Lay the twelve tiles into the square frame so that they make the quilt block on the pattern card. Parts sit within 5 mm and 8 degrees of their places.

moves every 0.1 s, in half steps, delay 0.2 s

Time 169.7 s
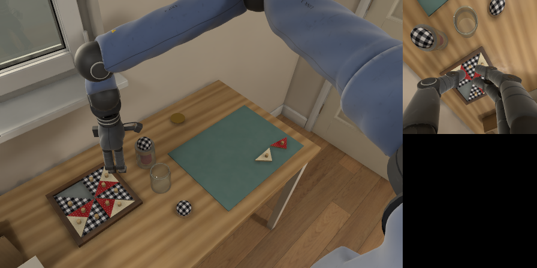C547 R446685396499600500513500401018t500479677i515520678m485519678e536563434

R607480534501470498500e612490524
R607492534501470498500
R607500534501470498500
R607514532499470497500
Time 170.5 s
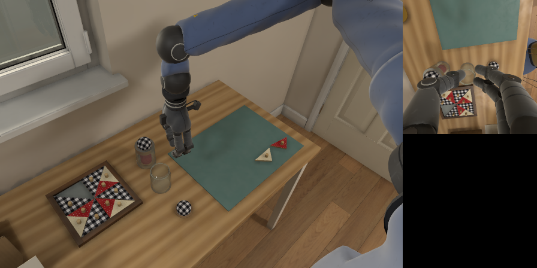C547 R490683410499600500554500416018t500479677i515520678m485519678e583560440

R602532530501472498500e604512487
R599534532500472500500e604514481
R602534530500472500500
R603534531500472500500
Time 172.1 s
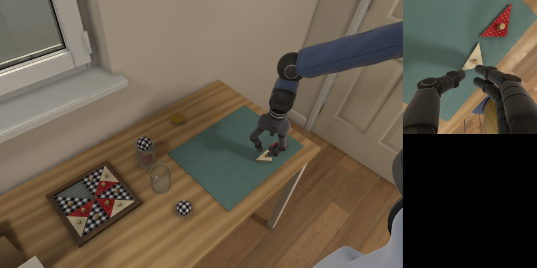C547 R574714436500600499596500471018t500479677i515520678m485519678e661569414

R503504499502500501500
hold
hold
hold
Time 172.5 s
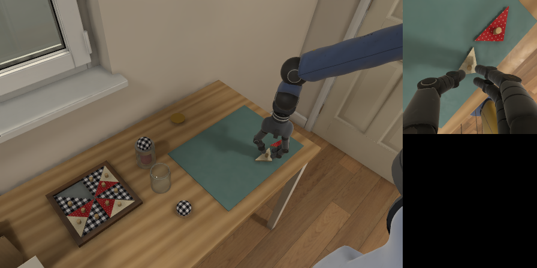C547 R577718437500600500596500473018t500479677i515520678m485519678e662568413

hold
R499498497
hold
hold
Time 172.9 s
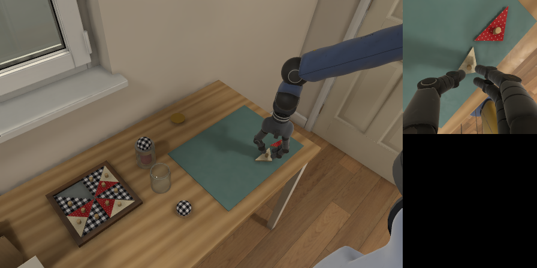C547 R577718437500600500596500473018t500479677i515520678m485519678e662568413

hold
R497510497
R495524496t500505500i500495500m500497501e475494519
R497528497t500506500m500496501e472492520
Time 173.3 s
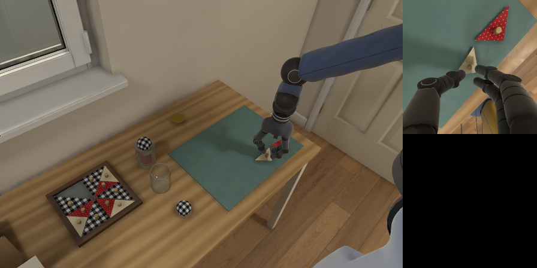C547 R576718437500600500596500473018t500479677i515520678m485519678e662568413

R501522498t500506500i500495500m500495500
R501510498t500506500i500494500m500494500
Rt500505500i500498500m500494500
Rt500501500i500499500m500494500
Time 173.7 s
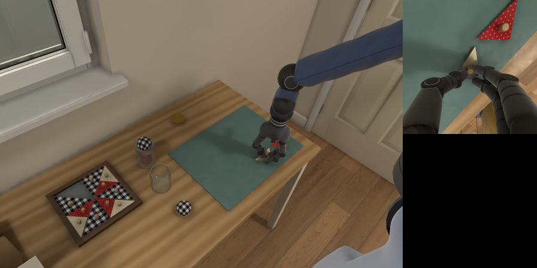C547 R576723437500600500596500473007t500486677i515516678m485515678e657567417

Rt500502499i500497499m500499499
Rt500505498i500494498m500498498
hold
hold
hold
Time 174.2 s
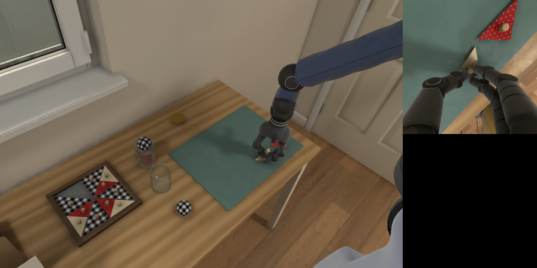C547 R576723437500600500596500473002t500487677i515515679m485509677e657567417

R501482496
R495462496
R468444489
R439438479
R414442473
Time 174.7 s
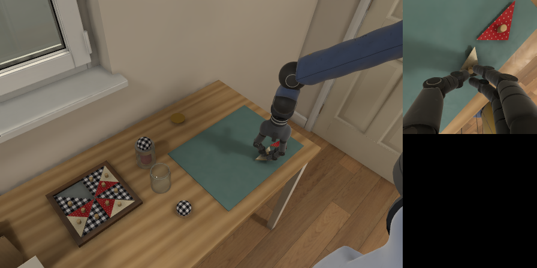C547 R575720437500600500596500473001t500488677i515515679m485508677e659567415

R402452471
R398456471500502500500
R398456471
R399454468
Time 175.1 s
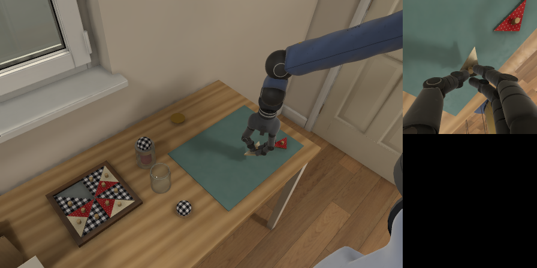C547 R559709433500600500596501473001t500488677i515515679m485508677e651567420

R399454468
R399454468
R396454469498502499500e406492535
R398456470e402488532
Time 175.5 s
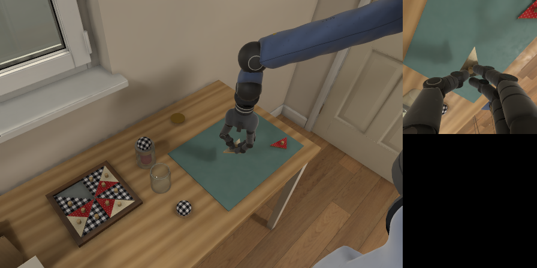C547 R538700428499600501596501472001t500488677i515515679m485508677e635568428

R397454469e399484529
R399458468
R396456469
R397462469
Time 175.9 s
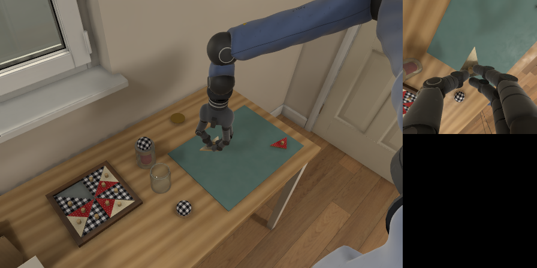C547 R516691422500600500596500471001t500488677i515515679m485508677e615566435

R395466468500502500500
R395472466e390486507
R391476467e389484504
R391482465
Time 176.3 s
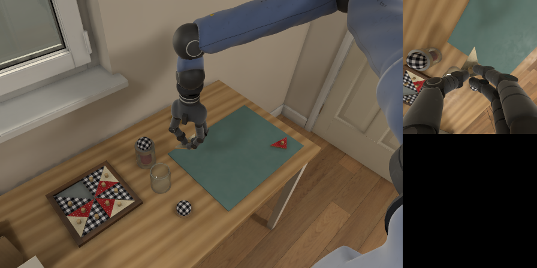C547 R494684417500600500595500470001t500488677i515515679m485508677e593563440

R391486465
R393492468
R393498468
R393508466501502503500
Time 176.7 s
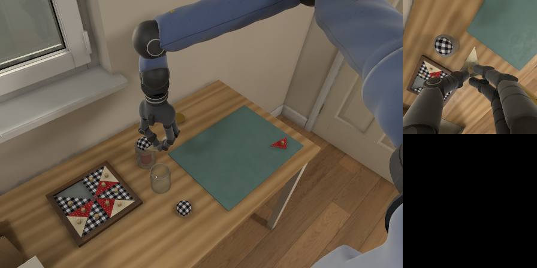C547 R471680411500600500595500470001t500488677i515515679m485508677e568561440

R391514465
R395524466
R395532468500502500500
R400540470e395516460
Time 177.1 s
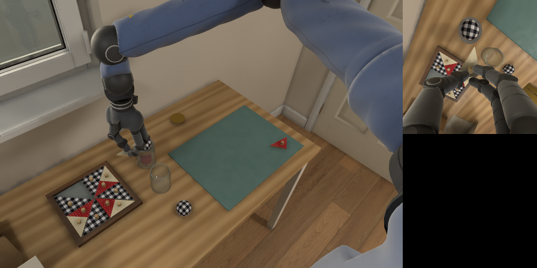C547 R448682405500600500595500469001t500488677i515515679m485508677e545562436

R405546470
R407552470
R409556471
R410560472
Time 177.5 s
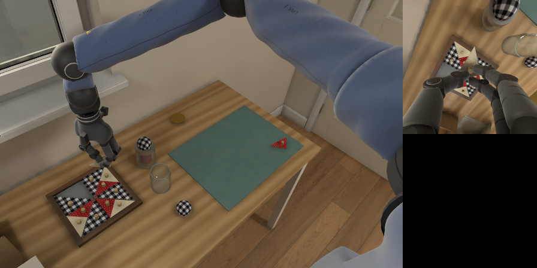C547 R426691400501600499595499468001t500488677i515515679m485508677e522566428

R412560472
R414562473
R424560476501502503500
R448552484
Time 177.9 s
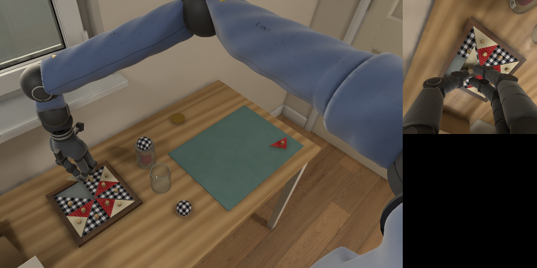C547 R407703395501600499595499468001t500488677i515515679m485508677e503575417

R477540492
R494520498
hold
hold
